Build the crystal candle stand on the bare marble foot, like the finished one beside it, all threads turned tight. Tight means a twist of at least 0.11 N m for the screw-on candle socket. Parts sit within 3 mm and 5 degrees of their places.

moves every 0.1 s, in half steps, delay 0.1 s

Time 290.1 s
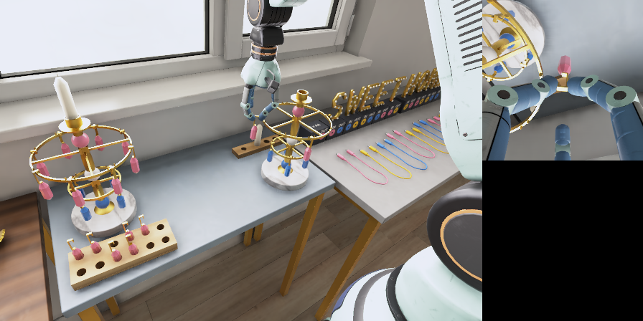C538 R520587409500600500404500529041t500486648i511507647m449530647e554479344

hold
R511500502499494497500
R518502505501488496500
R522506508501484496500
R522510508499486494500
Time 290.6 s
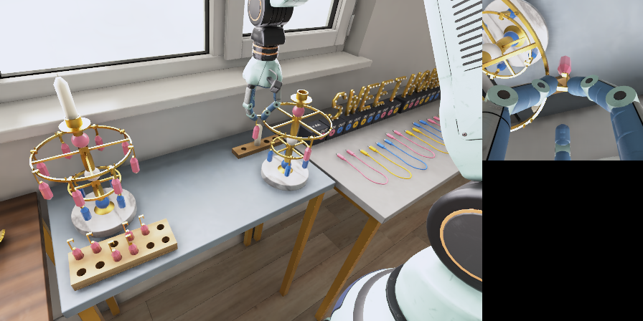C538 R522587410502600500403502523041t500486648i511507647m449530647e555479345

R514514505501492496500
R504516501
R501512498
hold
hold
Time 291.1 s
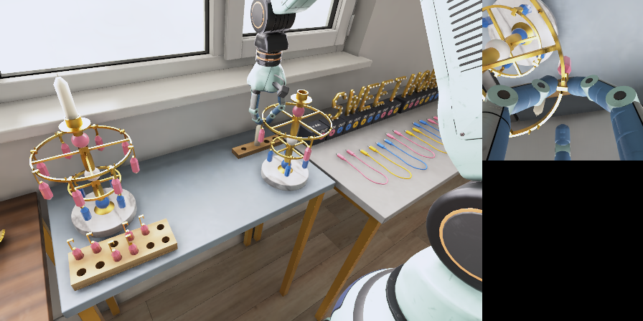C538 R525591411504600501402504518041t500486648i511507647m449530647e554480346

hold
Rt500497499i503501500
hold
Rt500497499i503502500
Rt500496500i502502500
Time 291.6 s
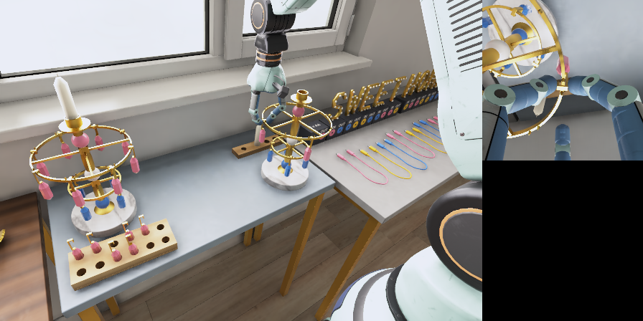C538 R525591410504600501402504518045t500484647i513508647m449530647e554480346

Rt500496500i503502500
Rt500498500
Ri502500500
hold
hold
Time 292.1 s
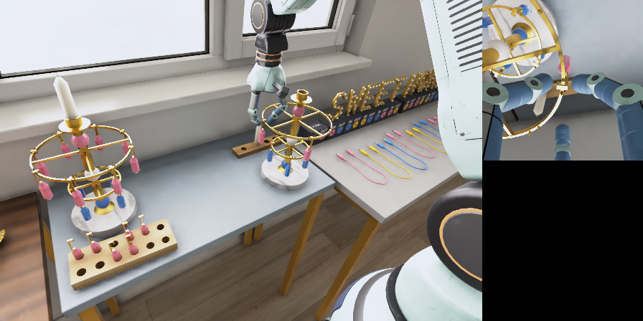C538 R525591410504600501402504518049t500480647i516510647m449530647e554480346

hold
hold
hold
hold
R500490500
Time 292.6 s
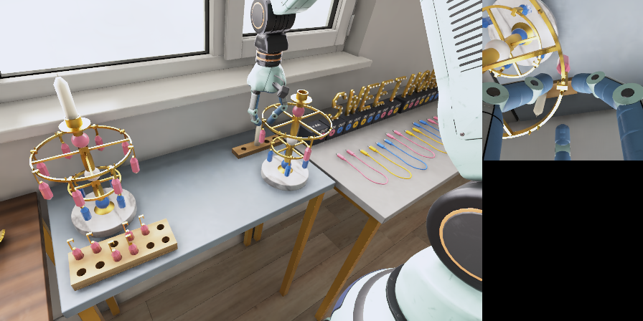C538 R525591410504600501402504518049t500480647i516509647m449530647e554480346

R497478498497498501500
R486462488494496501500
R472454474493496500500
R456462448496496499500
R443480427497496498500
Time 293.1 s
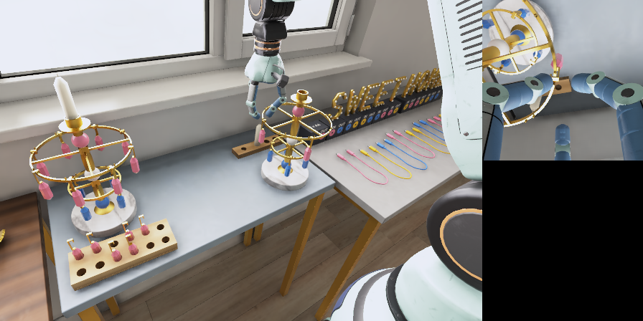C538 R521582406504600497401505515049t500480647i516509647m449530647e554477341

R438506414501498496500
R437526408505500496500
R438534406508500496500
R440536408508500496500
R440534408508500496500
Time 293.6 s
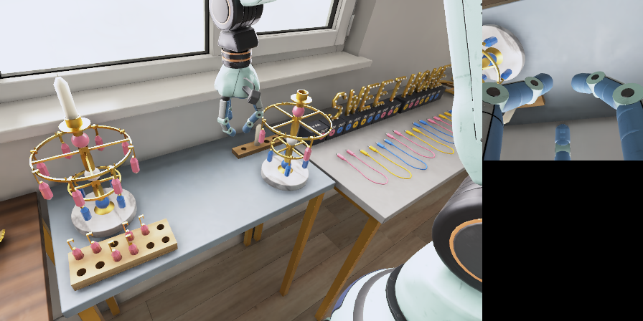C538 R504586382509600502401508514049t500480647i516509647m449530647e549474331

R440534408508502496500
R438536406508502496500
R438536406508500496500
R438534406508500496500
R440536408508500496500
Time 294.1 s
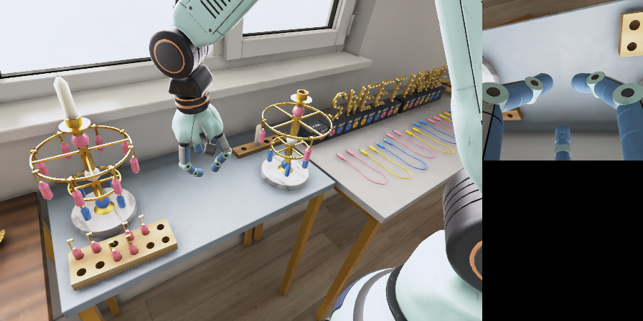C538 R488596357514598510402512516049t500480647i516509647m449530647e537477324

R438536406508500496500
R437536408507500497500
R431538416506498502500
R422540430505494506500
R413540457504488515500
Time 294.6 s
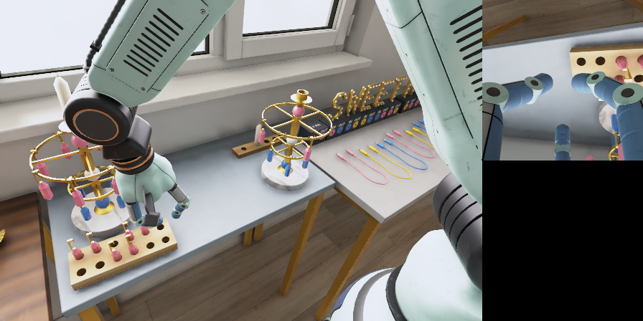C538 R471606333516597518402513516049t500480647i516509647m449530647e520486315

R409540484501484523500
R419532508498484528500
R435524521496484527500
R456514521496488519500
R474506516498492513500
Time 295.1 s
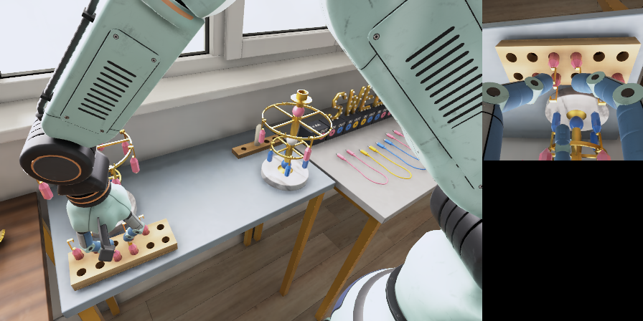C538 R449615331495598519400494502049t500480647i516509647m449530647e514492315

R489502509
R497502505501498503500
hold
R500500500
hold
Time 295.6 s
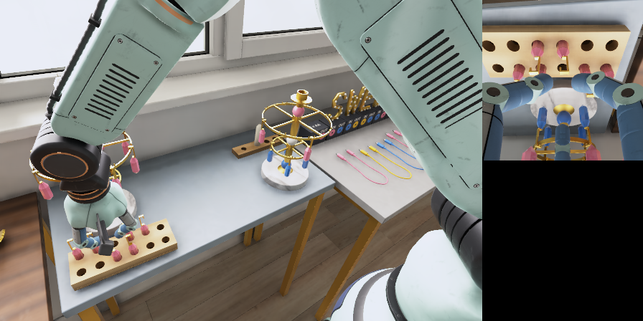C538 R447615333490598518401490500049t500480647i516509647m449530647e514493316

hold
R499512502
R496526502
R497532501
R499528502
R502516501
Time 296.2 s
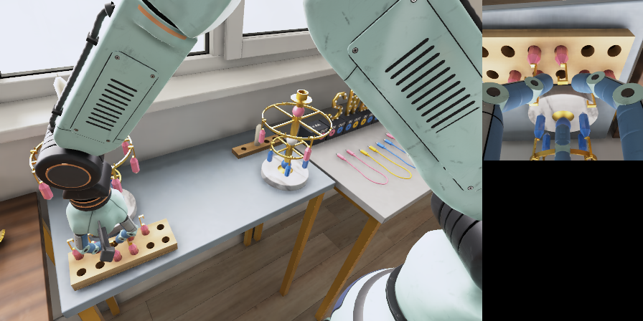C538 R446621333490598518401490500049t500480647i516509647m449530647e511496316

R500506500
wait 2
Rt500503501i497499500
hold
Rt500504500
Rt500504499i497498500
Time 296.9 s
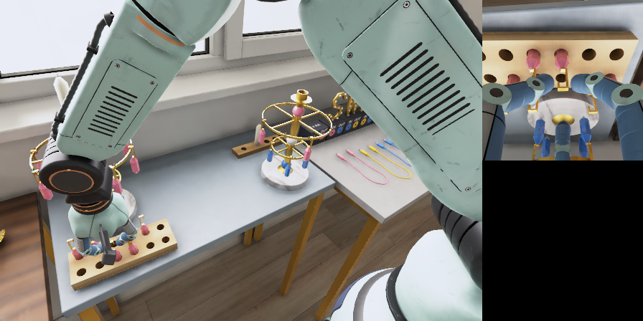C538 R446622333490598518401490500046t500483647i514508647m449530647e510497317

hold
hold
hold
Rt500502500i498499499
Ri498498499
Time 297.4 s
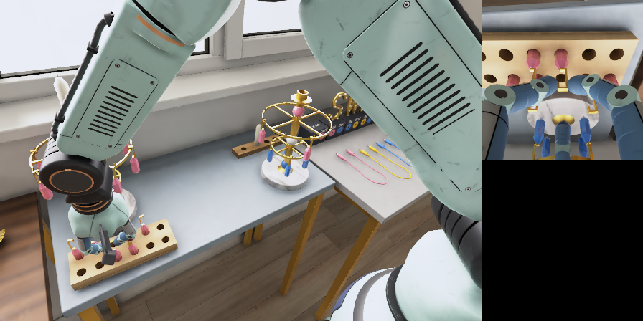C538 R446622333490598518401490500043t500486647i512508647m449530647e510497317

Rt500503500i497497499
Rt500503499
Ri497496498
R500498500t500502498
R500488500t500501498i498496498
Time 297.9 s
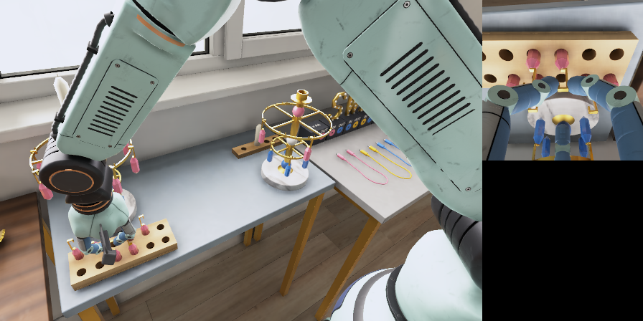C538 R446622333490598518401490500041t500487647i511507647m449530647e510497317

R503476499498498499500t500500498i499496498
R518462495497494498500
R537454492495488497500
R572456494492478494500
R600464503488470492500
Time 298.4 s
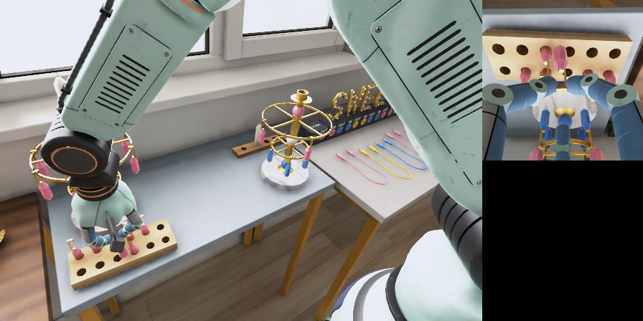C538 R455612332491599514401492491042t500485646i512506646m449530647e519487317

R604468533493472495500
R602468560500476500500
R599470575501478503500
R596470579502478504500
R595468577503480502500
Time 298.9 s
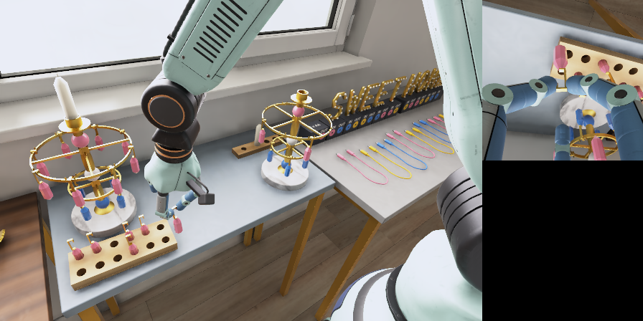C538 R482604347487599509406490468042t500485646i512506646m449530647e541474322

R595468577503484502500
R595470577503486502500
R594470579503488499500
R594468579503490499500
R593468581503492499500
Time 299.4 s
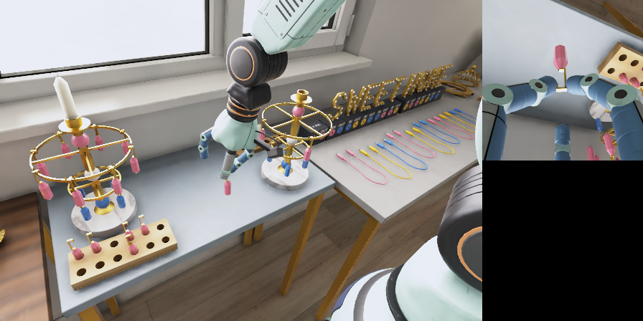C538 R507595368483598509411488456042t500485646i512505646m449530647e558468323

R593470581503494499500
R589472578504496498500
R579474569504496498500
R565478557
R543486539
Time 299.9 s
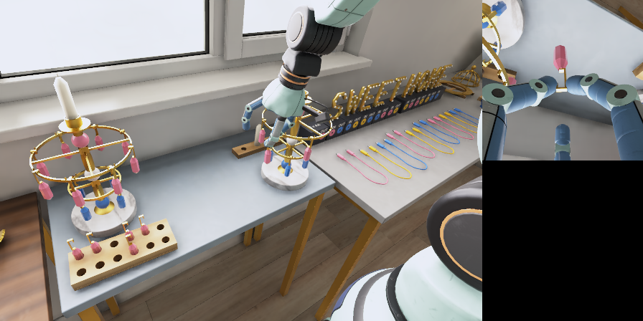C538 R529588387482598510413489452042t500485646i512505646m449530647e566466324

R525492524501500498500
R512496511
R505498503
hold
R499500502
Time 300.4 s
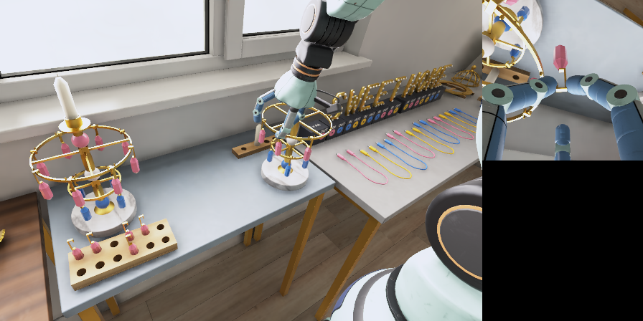C538 R533587390482598510413489452042t500485646i512505646m449530647e567466324

hold
hold
R506502509501500503500
R512502518502500504500
R512506521501500506500
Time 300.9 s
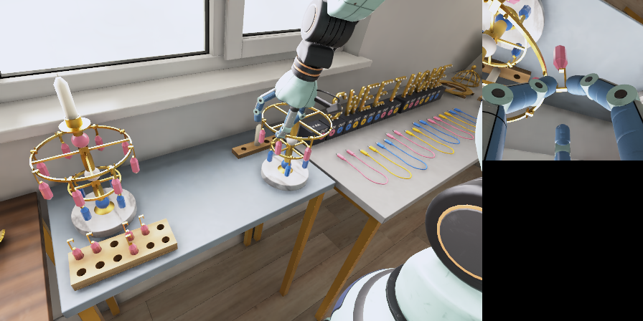C538 R534587392481597511413488452042t500485646i512505646m449530647e567467325

R512512518
R506516512
R502516504
R500512500
hold
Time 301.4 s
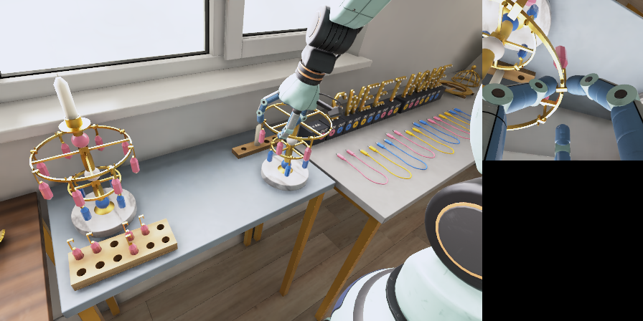C538 R535590395479597511413487452042t500485646i512505646m449530647e566468329

hold
hold
Rt500497500i503501500
Rt500496500
Ri502502500
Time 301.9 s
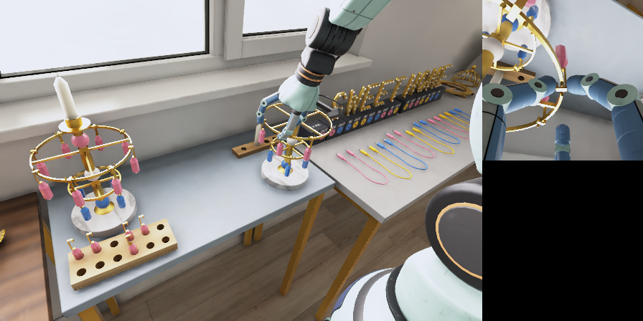C538 R535590395479597511413487452045t500483646i514506646m449530647e566468329

Ri502502500
Ri503503500
Rt500500501
Ri501502501
hold
